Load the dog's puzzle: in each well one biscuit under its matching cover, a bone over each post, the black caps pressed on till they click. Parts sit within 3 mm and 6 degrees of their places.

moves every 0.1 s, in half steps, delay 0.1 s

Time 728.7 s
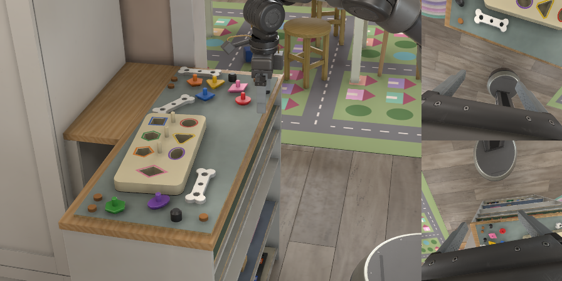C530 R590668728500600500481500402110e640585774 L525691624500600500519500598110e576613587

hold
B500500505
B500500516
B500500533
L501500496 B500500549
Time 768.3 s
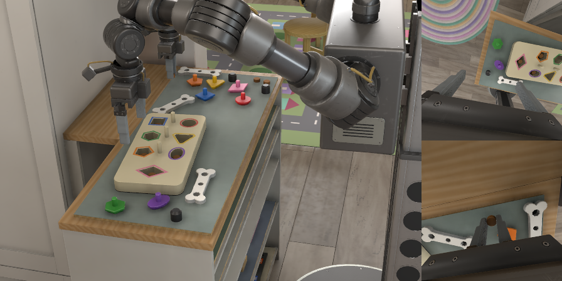C530 R463740769500600500528500596021e523655765 L449690595500600500524500597110e497613556

R484482372e473476451
R482484373e471472441
R483486375
R482490373
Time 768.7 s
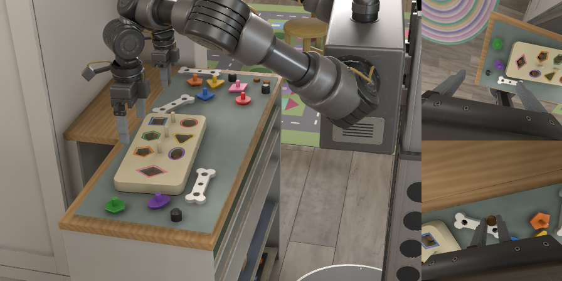C530 R459736744500600500528500596021e518650756 L448690595500600500525500597110e497613556

R482490371e466490421
R483492375e469486415
R484492372e470492408
R485496374e473500408
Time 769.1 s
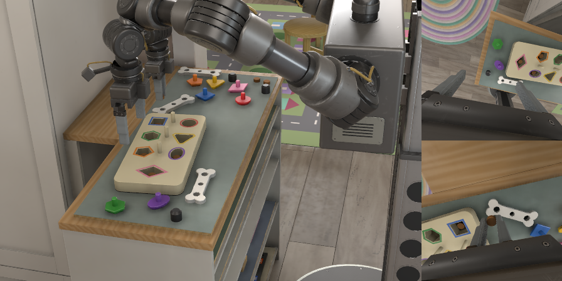C530 R456735720500600500528500596021e512648741 L448691595500600500524500597110e497613556

R484502372
R482506373
R483512375
R484516391
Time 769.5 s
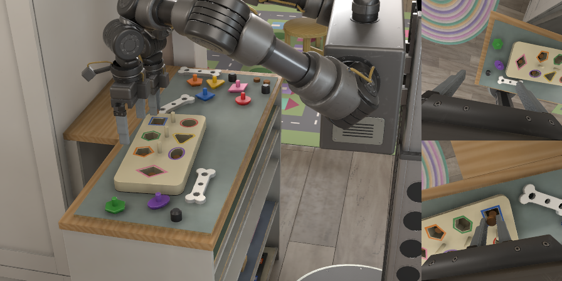C530 R453735695500600500528500596021e507649722 L448691595500600500524500597110e497613556

R487524413
R493530450
R498532480
R500522500
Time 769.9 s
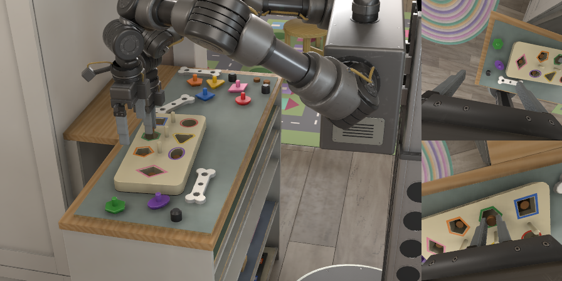C530 R451739677500600500528500596021e505655705 L448691595500600500524500597110e497613556

hold
hold
hold
R500500500500500500510
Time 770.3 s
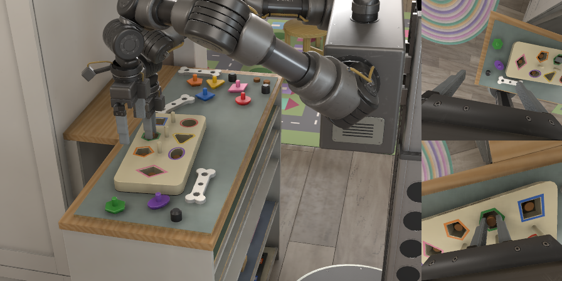C530 R451742678500600500528500596021e505657705 L448691595500600500525500597110e497613556

hold
hold
hold
hold
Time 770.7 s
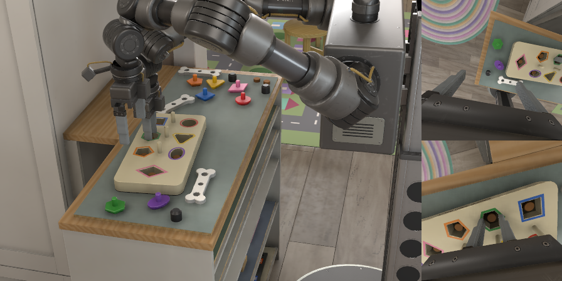C530 R450742677500600500528500596031e505657705 L448691595500600500524500597110e497613556

hold
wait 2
R500482500
R505464505
R525444529
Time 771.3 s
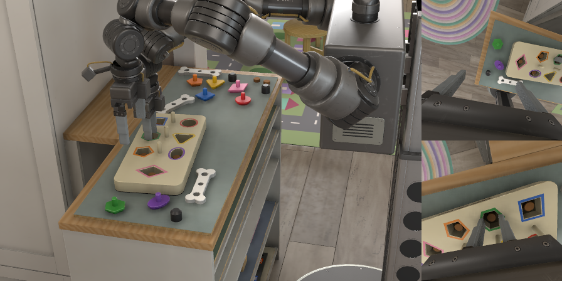C530 R450741677500600500528500596031e505656705 L448691595500600500524500597110e497613556

R552438560e519424602
R572446584e530424635
R582462594
R585478598
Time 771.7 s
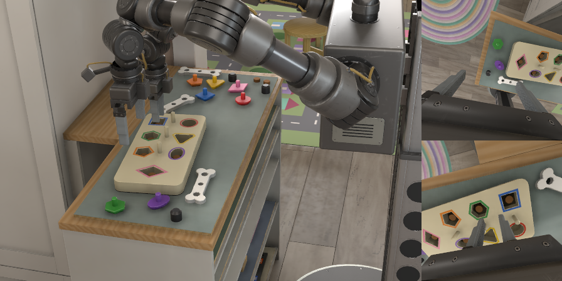C530 R458730686499600500528500596031e508644720 L448691595500600500524500597110e497613556

R586486600
R587496598
R588500599
R588506599
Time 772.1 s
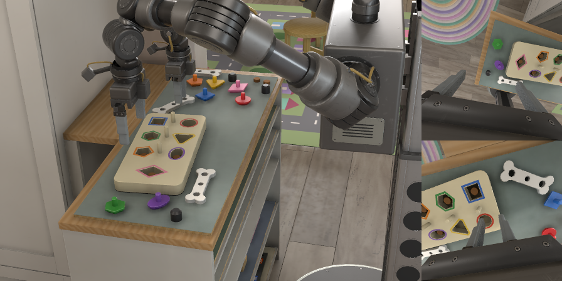C530 R474727705499600500528500596031e517639746 L448691595500600500524500597110e497613556

R586508600e568496604
R585512598e573498597
R585512598
R585516598
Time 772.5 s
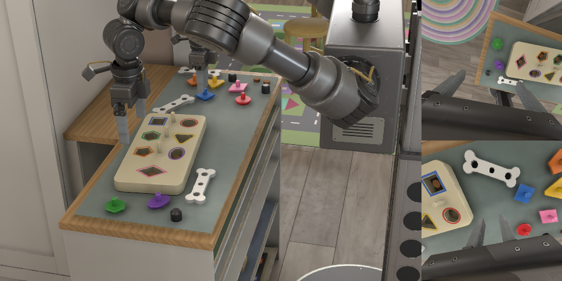C530 R490729724499600500528500596031e529639767 L448690595500600500525500597110e497613556

R585516596
R583518596
R582520594
R585522596e605524567
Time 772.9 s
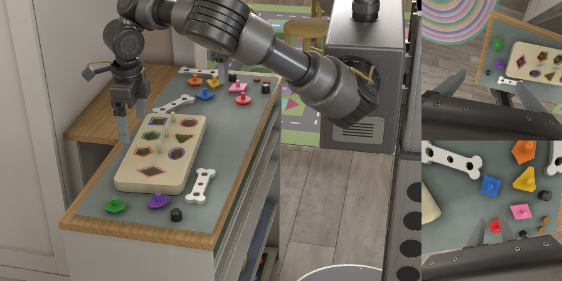C530 R506732743499600500528500596031e547643784 L448691595500600500525500597110e497613556

R585524596
R582524594
R579526591
R569524579
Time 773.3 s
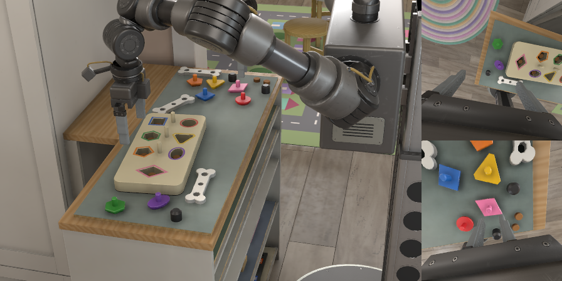C530 R522736761499600500528501596031e568649797 L449691595500600500524500597110e497613556

R552520560
R530512534
R511504514
hold
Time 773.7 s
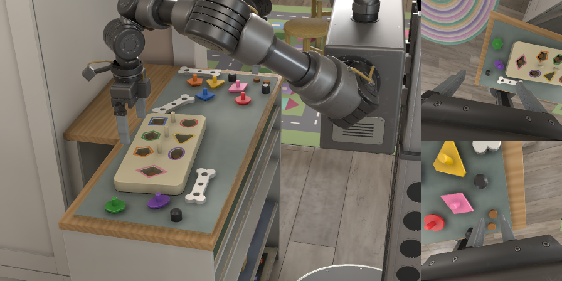C530 R533740774500600499528501596031e584655802 L449690595500600500524500597110e497613556

hold
hold
R500524500
R500544498
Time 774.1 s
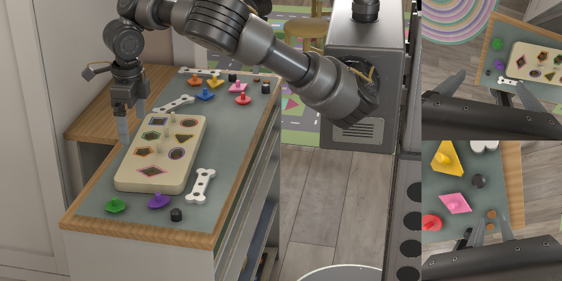C530 R533740774500600500528500596031e584656803 L448691595500600500524500597110e497613556

R502550500
R500534500e489506498
R502516500e493498497
Re498496498
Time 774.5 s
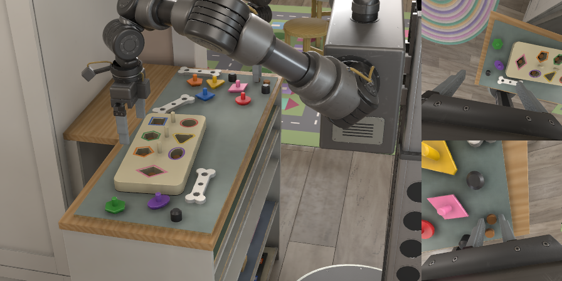C530 R533748774500600500528500596031e582658803 L448691595500600500524500597110e497613556

R500500498500500500500
hold
hold
R500500500500500500487
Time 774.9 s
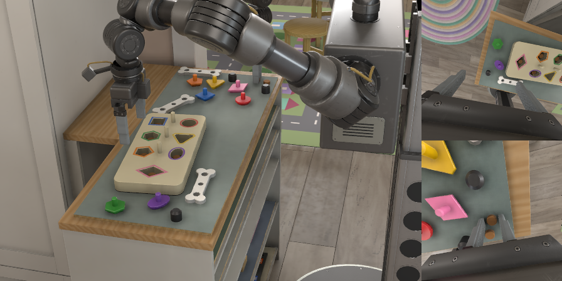C530 R533749774500600500528500596031e581658802 L449691595500600500524500597110e497613556

hold
hold
hold
hold
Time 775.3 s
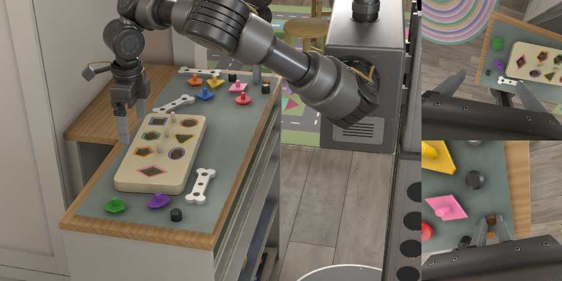C530 R533749774500600500528500596021e581658802 L448691595500600500524500597110e497613556

R500498500500500500496
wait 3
R500480500
R497458495
R479440468
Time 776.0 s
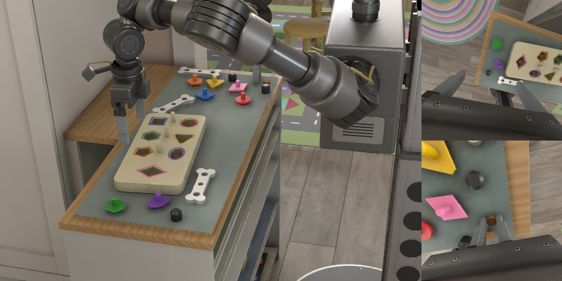C530 R533748774500600500528500596021e582658802 L448691595500600500524500597110e497613556

R457440436
R438448413
R432462404e394448454
R431474403
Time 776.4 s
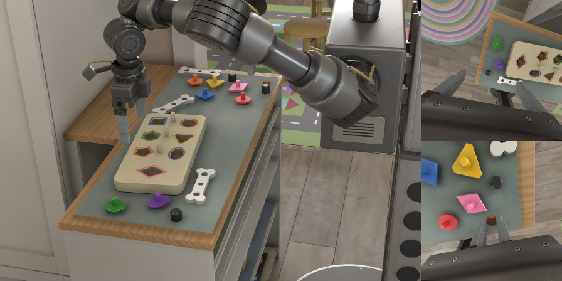C530 R527737764500600500528500596021e572650799 L449690595500600500524500597110e497613556

R431480403
R431484401
R429490399
R429494399e403484421
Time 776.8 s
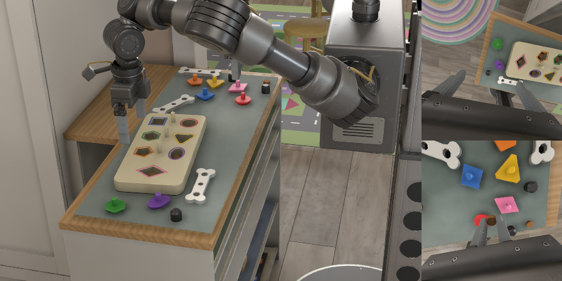C530 R513732745500600500528499596021e551643787 L449690595500600500524500597110e497613556

R429498399e408484416
R429498399
R431502401
R430506399
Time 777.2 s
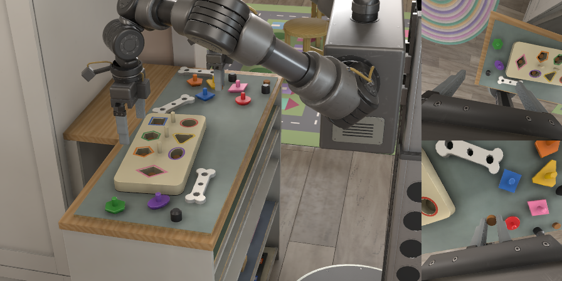C530 R500732726501600500528499596021e533640771 L448691595500600500524500597110e497613556

R431510401
R429516403
R434522406e444516402
R443526420
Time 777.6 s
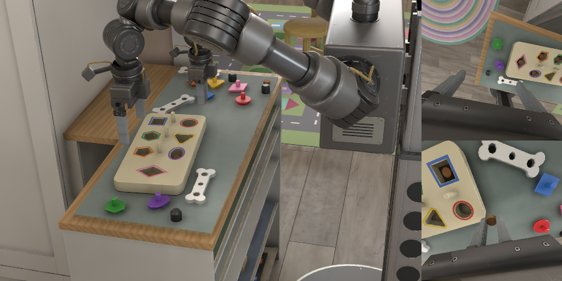C530 R486733706501600500528499596021e519642753 L448691595500600500524500597110e497613556

R458528440
R477530468
R491532488
R498522500
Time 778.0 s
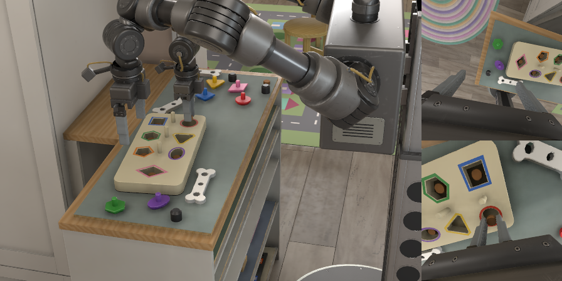C530 R478739694501600500528499596021e511646739 L448691595500600500524500597110e497613556

hold
hold
hold
hold
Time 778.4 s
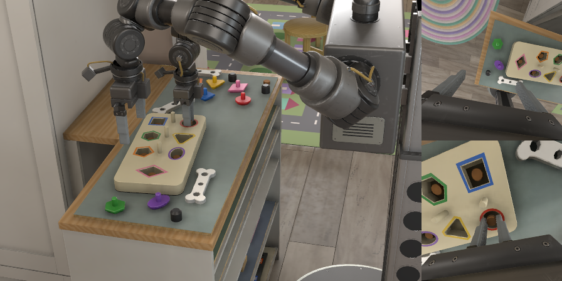C530 R477742694500600500528500596021e511648739 L449691595500600500525500597110e497613556

R500500502500500500510
hold
hold
hold
